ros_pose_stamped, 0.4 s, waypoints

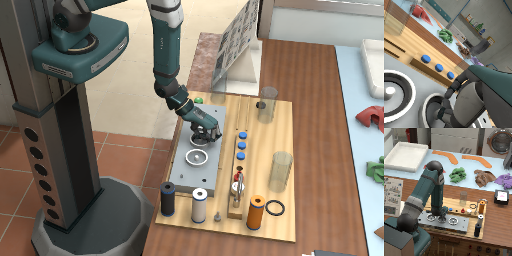R 520 25 61, 15 1 -99, 99 2 15, 0, tips 17 34 106, 19 52 108, 7 45 63. Base. Camera 923 -1009 1096, -31 68 -66, 90 43 3
pose: {position: {x: 0.5199, y: 0.0245, z: 0.0606}, orientation: {x: 0.699, y: 0.711, z: 0.055, w: 0.053}}
gripper: {position: 0.0000}
thumb: {thumb_x: 0.0175, thumb_y: 0.0340, thumb_z: 0.1063}
index: {index_x: 0.0191, index_y: 0.0525, index_z: 0.1084}
middle: {middle_x: 0.0067, middle_y: 0.0446, middle_z: 0.0628}
base: {forward: 0.0000, left: 0.0000, turn_left: 0.000}

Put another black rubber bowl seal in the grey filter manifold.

pose: {position: {x: 0.5288, y: 0.0198, z: 0.0703}, orientation: {x: 0.702, y: 0.708, z: 0.055, w: 0.053}}
gripper: {position: 0.0127}
thumb: {thumb_x: 0.0165, thumb_y: 0.0250, thumb_z: 0.1072}
index: {index_x: 0.0173, index_y: 0.0634, index_z: 0.1077}
middle: {middle_x: 0.0067, middle_y: 0.0423, middle_z: 0.0718}
